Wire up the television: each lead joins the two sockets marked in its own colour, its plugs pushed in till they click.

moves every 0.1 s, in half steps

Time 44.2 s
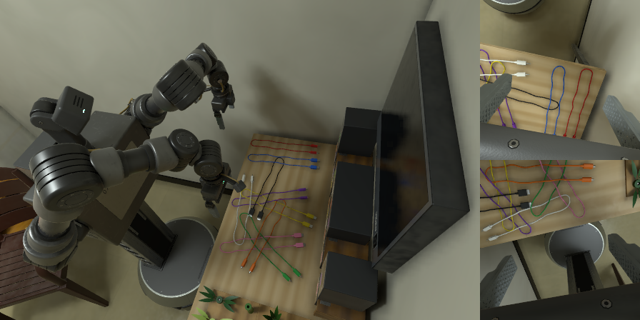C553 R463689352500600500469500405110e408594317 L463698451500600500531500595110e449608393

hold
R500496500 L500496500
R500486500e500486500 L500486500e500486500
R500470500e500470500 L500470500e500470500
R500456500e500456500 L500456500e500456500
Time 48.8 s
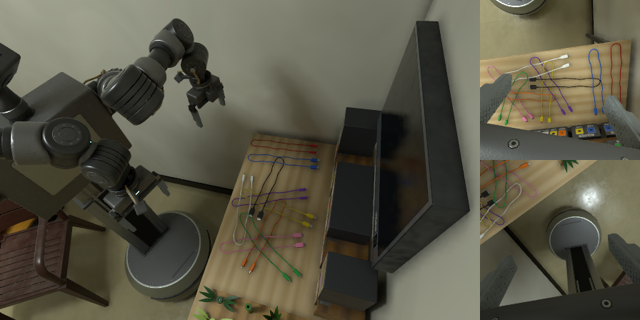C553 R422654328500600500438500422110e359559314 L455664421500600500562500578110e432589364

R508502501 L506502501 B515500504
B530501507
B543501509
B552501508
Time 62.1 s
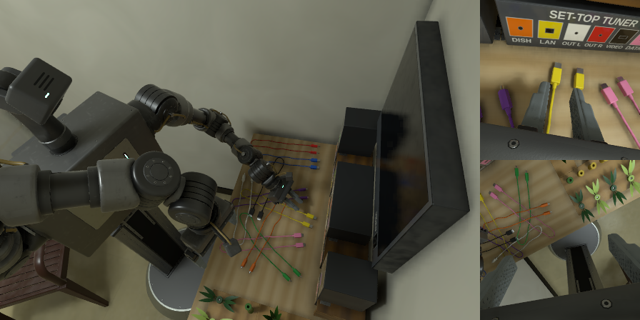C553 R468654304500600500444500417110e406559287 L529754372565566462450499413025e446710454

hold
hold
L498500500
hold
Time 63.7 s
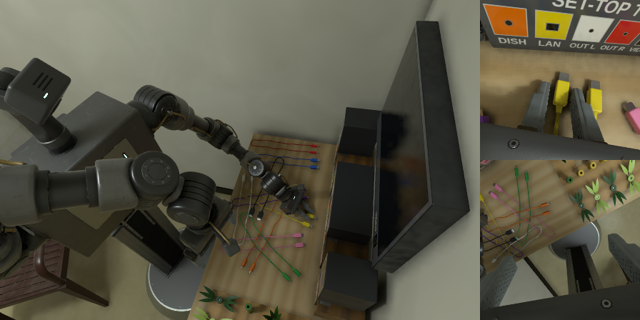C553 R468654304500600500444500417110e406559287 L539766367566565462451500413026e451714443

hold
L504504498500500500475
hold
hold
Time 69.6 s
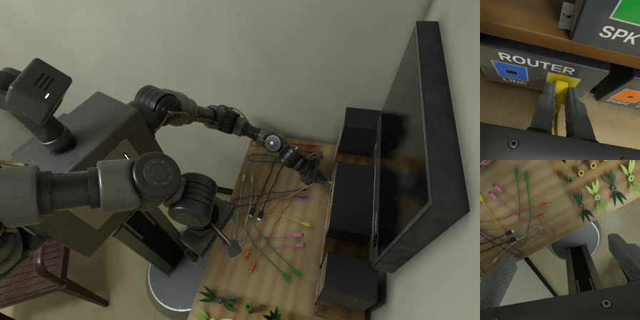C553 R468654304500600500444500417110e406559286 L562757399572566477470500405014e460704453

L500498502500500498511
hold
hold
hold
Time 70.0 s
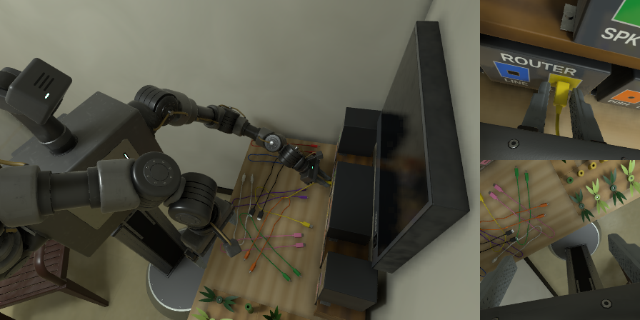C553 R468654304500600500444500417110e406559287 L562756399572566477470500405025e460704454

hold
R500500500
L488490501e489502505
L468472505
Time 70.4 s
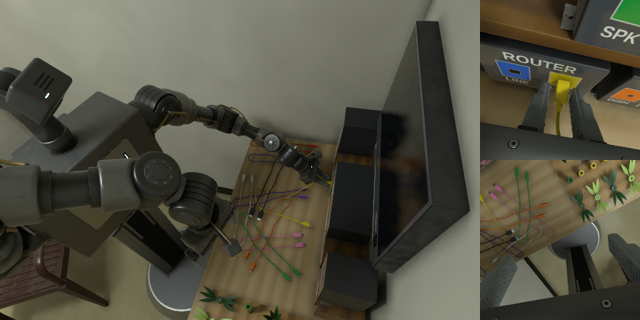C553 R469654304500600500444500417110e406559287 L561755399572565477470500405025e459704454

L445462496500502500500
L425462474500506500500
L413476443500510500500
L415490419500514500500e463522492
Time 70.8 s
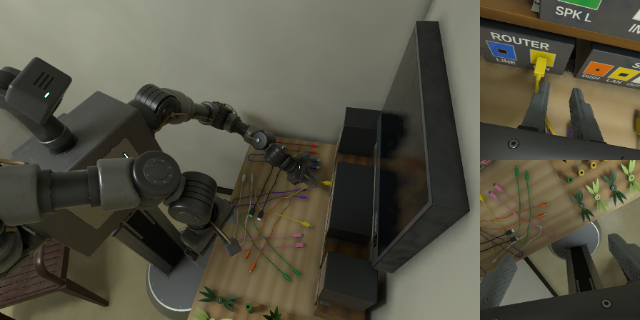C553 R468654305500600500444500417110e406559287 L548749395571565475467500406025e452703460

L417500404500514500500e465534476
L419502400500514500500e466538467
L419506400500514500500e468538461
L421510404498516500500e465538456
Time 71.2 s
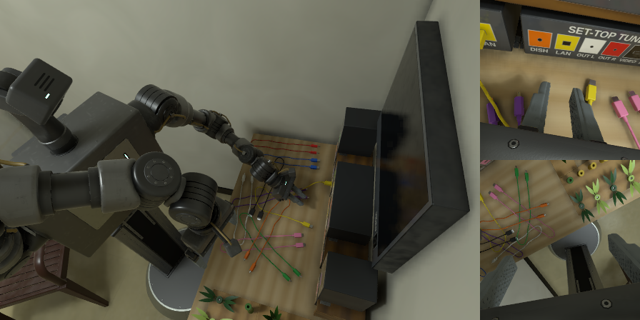C553 R468654304500600500444500417110e406559287 L531750374568565467457500410025e446710454

L437524418498512500500e469534455
L466540443500508500500e478528460
L491542471
L501524490
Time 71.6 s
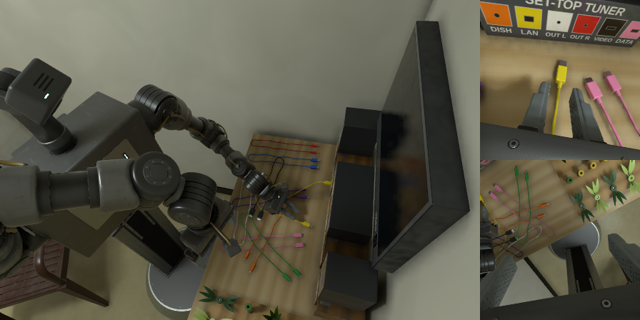C553 R468654304500600500444500417110e406559287 L524756364566565464452500412025e441716446

L502508498
hold
hold
L515512490
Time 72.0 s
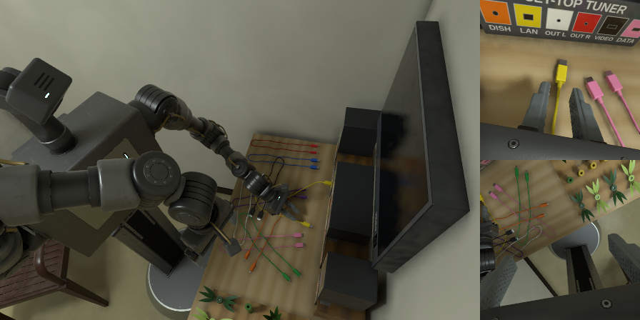C553 R468654305500600500444500417110e406559287 L524757364566565464452500412025e441716446

L530526483500498500500
L538536478
L536536480
L534532482
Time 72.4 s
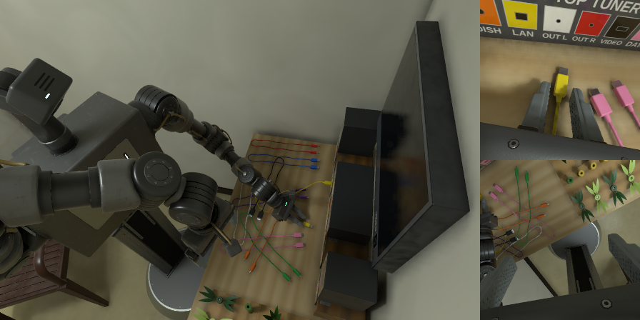C553 R469654304500600500444500417110e406559287 L531763360567565464453500412025e445718439

L529526485
L517516490
hold
hold
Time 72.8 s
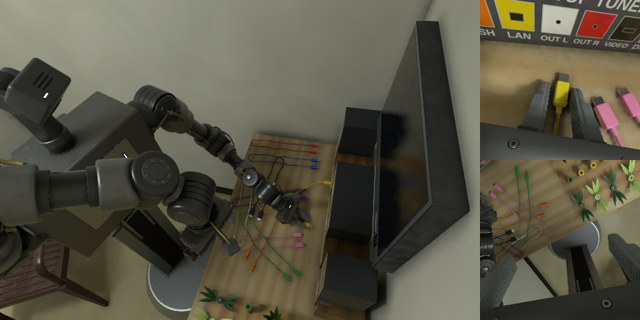C553 R468654305500600500444500417110e406559287 L534766358567565464453500412025e447718436

hold
L502504498500500500475
R502500498
hold
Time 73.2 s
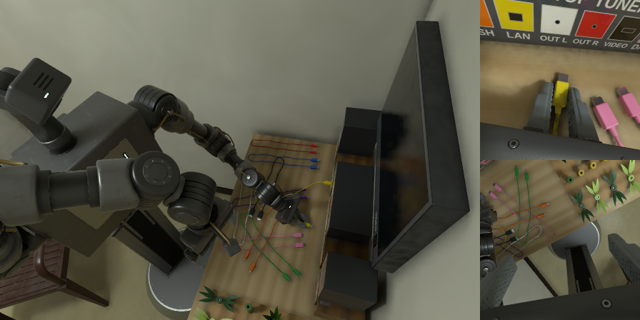C553 R468654304500600500444500417110e406559287 L534766358567565464453500412014e447718436

L502504500
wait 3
R502500502 L502504502
hold
hold
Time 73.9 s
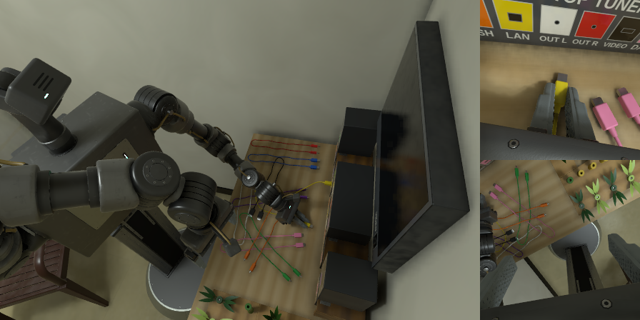C553 R468654304500600500444500417110e406559287 L534766358567565464453500412014e447718436

hold
L494480505
L491456511500498502500e492496517
L499436528500490500500
L515434547500480500500
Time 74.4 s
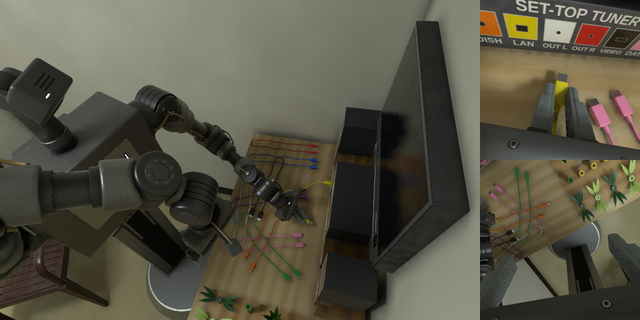C553 R469654304500600500444500417110e406559287 L534759360567565466455500411014e446718438

R496500498 L542458552500474500500
R498500498 L565488543500476500500
L567514521500484500500
L555520502
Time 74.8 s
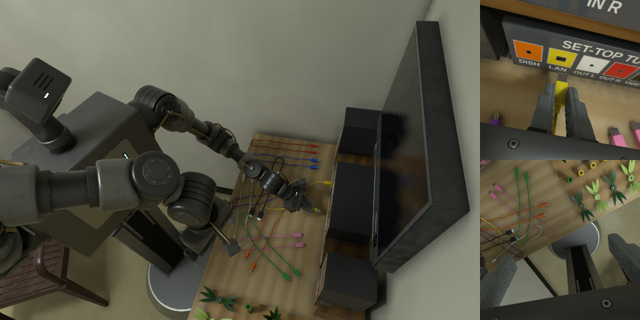C553 R468654304500600500444500417110e406559287 L544755369572565476469500405014e451717438

L528514495
L510504497
hold
hold
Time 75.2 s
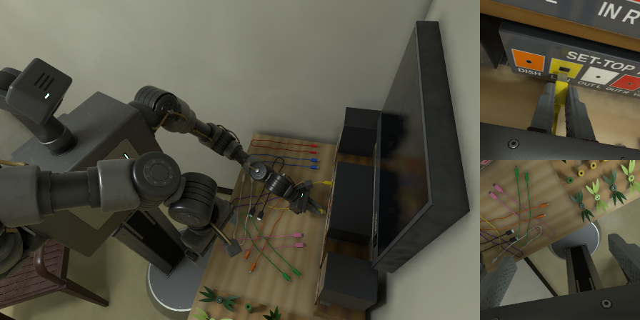C553 R468654304500600500444500417110e406559287 L548757368572565477470500405014e453717435

hold
L510502497e501504490
L518500496
L523498493
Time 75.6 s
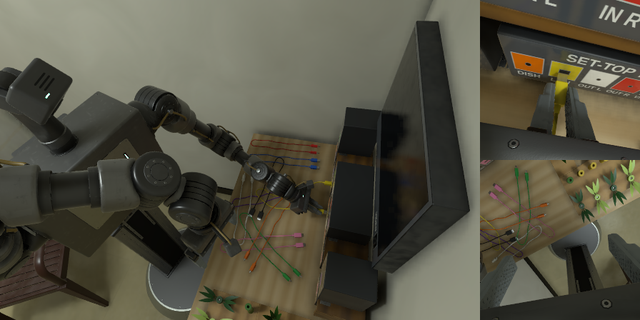C553 R468654304500600500444500417110e406559287 L549757367572566477469500405014e453717434

L523498493
L523500493
hold
hold
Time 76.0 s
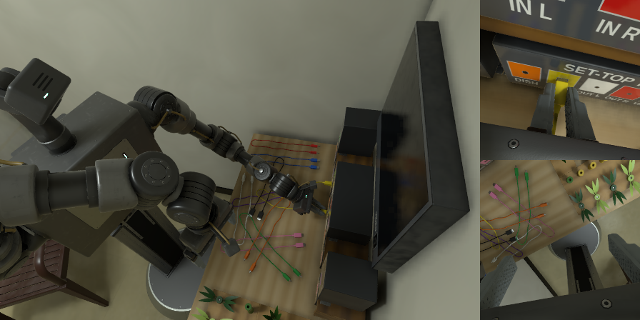C553 R468654304500600500444500417110e406559287 L551757367572566477469500405014e455717433

hold
hold
L516502496
L524502495
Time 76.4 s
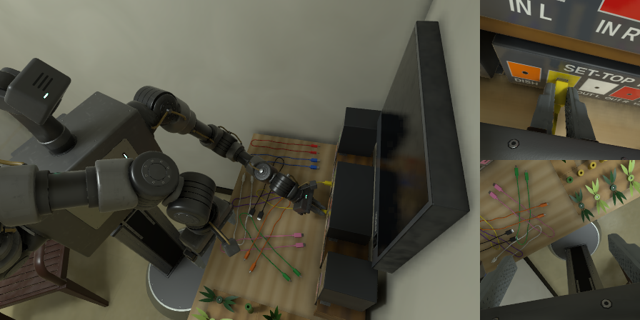C553 R468654304500600500444500417110e406559287 L551757367572566477469500405014e455717432

L529502493
L527504493
hold
hold
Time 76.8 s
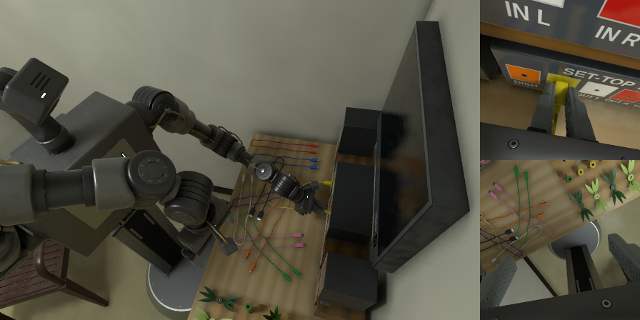C553 R467654305501600500444500417110e406559287 L552757366571567477469500405014e457716431

L518504498
L510504499
L504504502
L500504502
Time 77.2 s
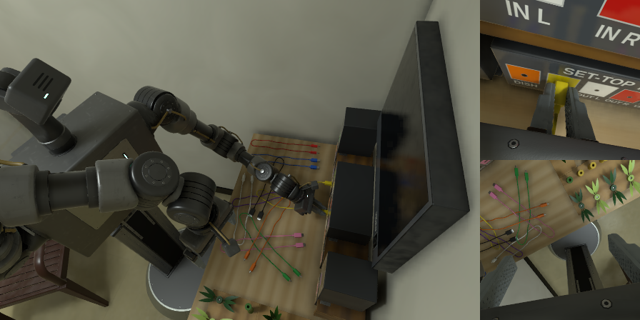C553 R468654304500600500444500417110e406559287 L552757366572566477470500405014e456716432

hold
L500502502
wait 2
L500502502500500500511
hold
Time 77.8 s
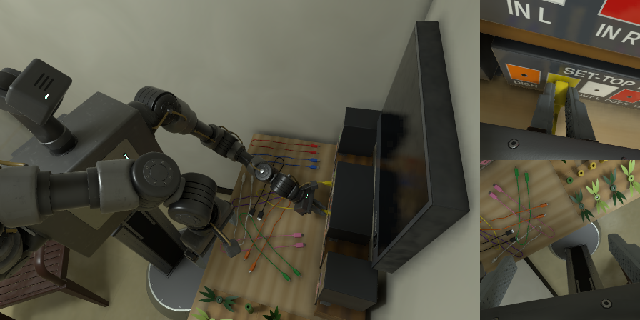C553 R468654304500600500444500417110e406559287 L552757366572565476469499405014e456716433

hold
hold
R500500500 L496498500
L480484504
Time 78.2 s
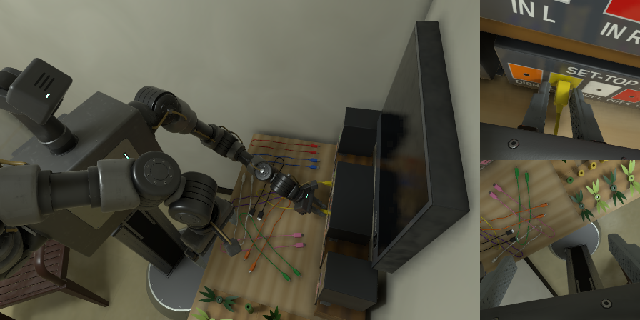C553 R468654304500600500444500417110e406559287 L552757367572565477470499405025e456716433

L463466510e475502525
L443444516e464500536
L434434519
L440438519
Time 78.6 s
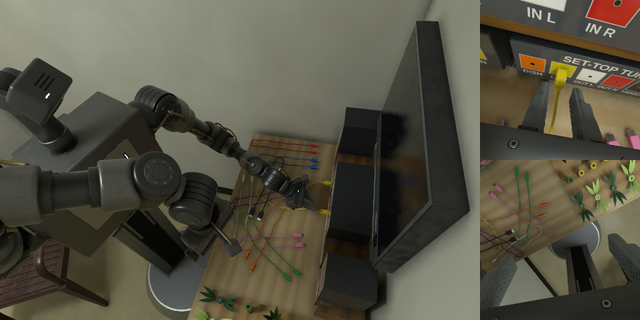C553 R469654304500600500444500417110e406559287 L544750369572565477469499405025e450716439

L453452513
L477472509
L492488503
hold
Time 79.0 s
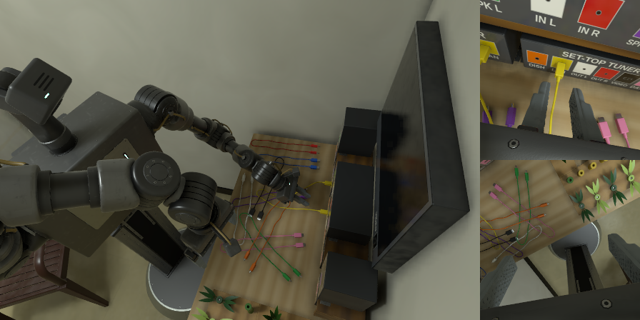C553 R468654304500600500444500417110e406559287 L536741372572565477469499405025e447715444

hold
hold
L500502504
L507512529502498498500
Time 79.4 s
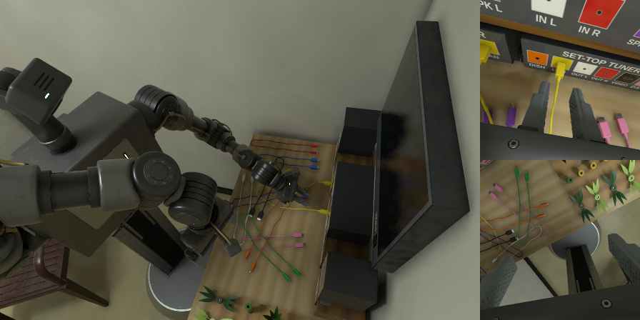C553 R468654304500600500444500417110e406559287 L536741372572565477469499405025e447715444

L520528572502494498500e480488536
L530544625502492496500e467476562
L531552672502492496500e457462583
L526548700502494498500e456446597
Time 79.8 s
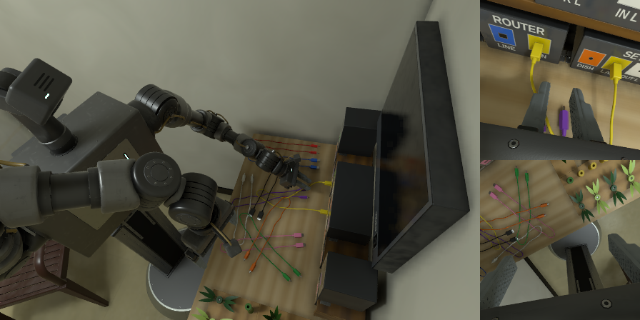C553 R469654304500600500444500417110e406559287 L542750398575564481474502403025e442711455

L519534709502494500500e460438597
L509518692500496500500e467436586
L502504661498498500500e473440569
L499496617496498502500e481454550
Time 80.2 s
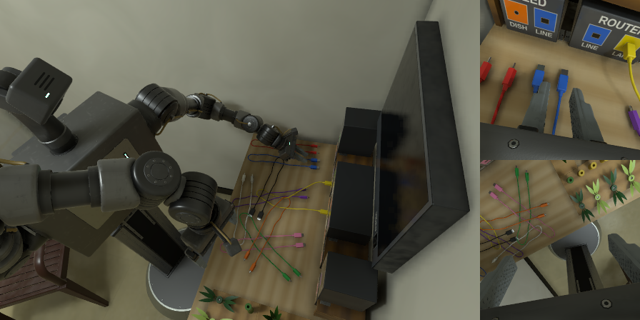C553 R468654305500600500444500417110e406559287 L543753433575564482476500403025e435699472

L499494564
L501498524
hold
hold
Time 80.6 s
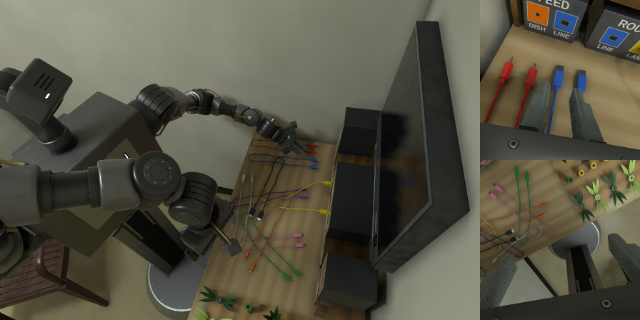C553 R468654304500600500444500417110e406559287 L543753439574564482477500403025e434695475

L498500500
L498500500
L510518499
L525540493502502498500
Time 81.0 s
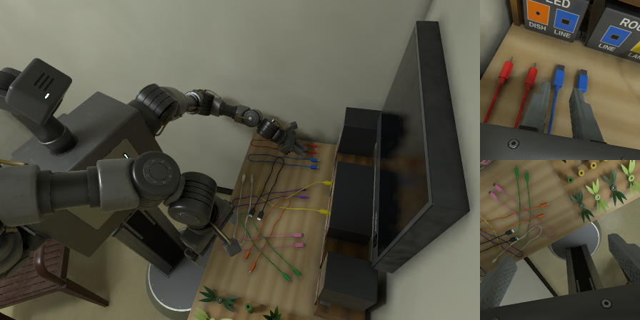C553 R468654305500600500444500417110e406559287 L544755439574564482477500403025e434696475

L535550490
L541548487500502500500
L541540487500502500500
L537534490
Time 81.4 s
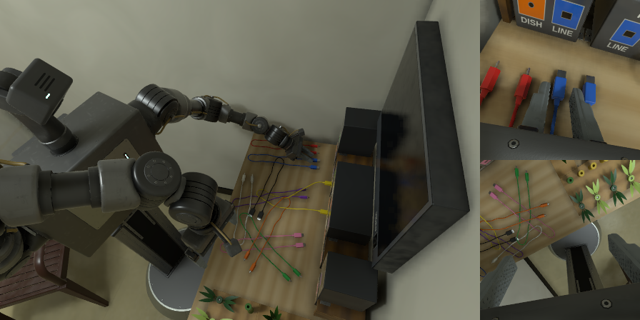C553 R469654304500600500444500417110e406559287 L552764436575564481475500403025e442700468

L521522494
L510508497
hold
hold
hold
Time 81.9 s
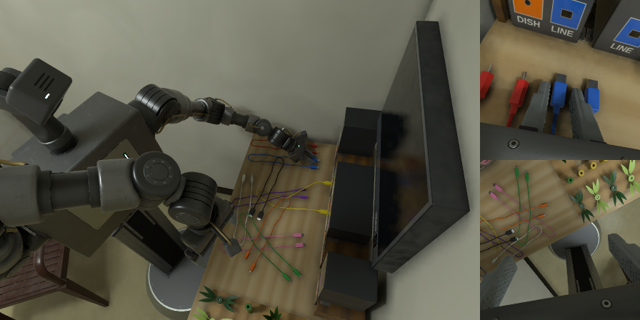C553 R468654304500600500444500417110e406559287 L555766436575564481475500403025e445702466

L500500500500500500475
hold
hold
hold
hold
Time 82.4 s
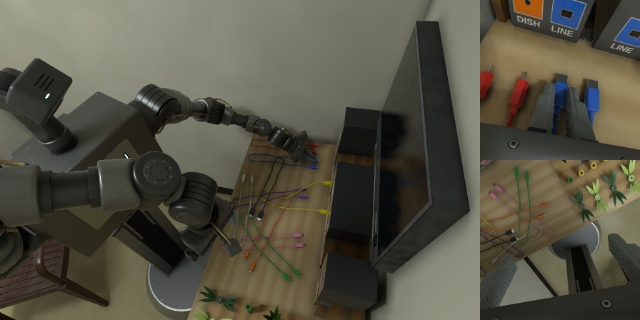C553 R468654304500600500444500417110e406559287 L555766436575564481475500403014e445702466

hold
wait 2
L492478503
L489454505
L503432508500504500500e501470530
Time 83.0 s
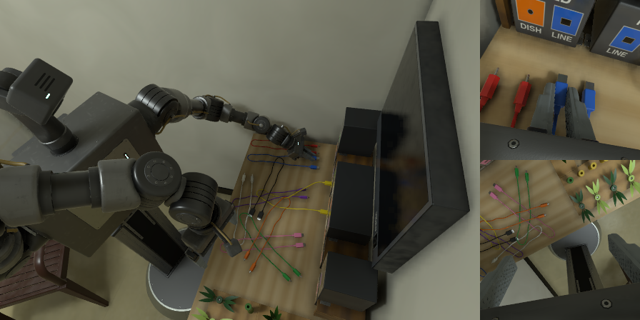C553 R469654304500600500444500417110e406559287 L553761436574564481475500403014e443700468

L527432507500508500500
L555456502500508500500
L570490494500506502500
L565514489
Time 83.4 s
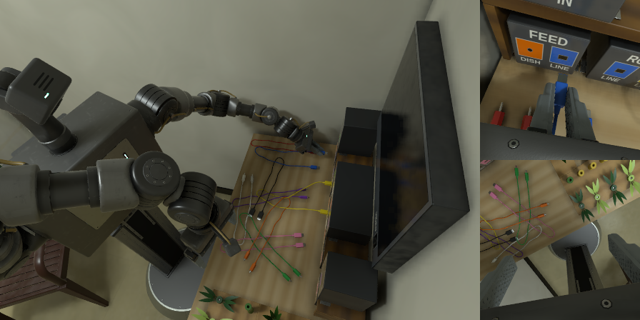C553 R468654304500600500444500417110e406559287 L562754437573564478471500404014e452695469

L551518488500502500500
L525512493
hold
L498500498
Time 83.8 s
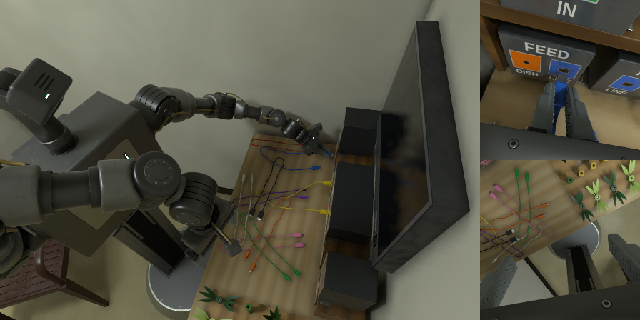C553 R468654304500600500444500417110e406559287 L569756435573564477470500405014e458696465

hold
hold
hold
hold
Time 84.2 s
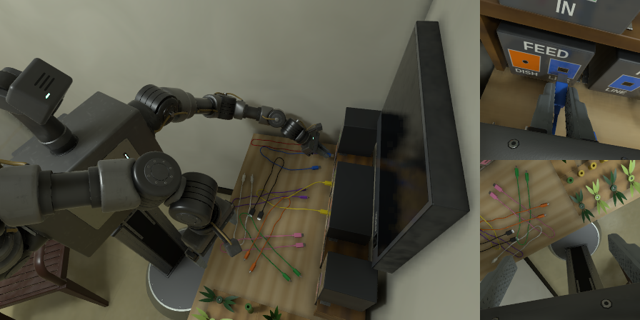C553 R469654304500600500444500417110e406559287 L569757435573564477470500405014e458696465

L508498497
L517498494
L525498493
L523500493
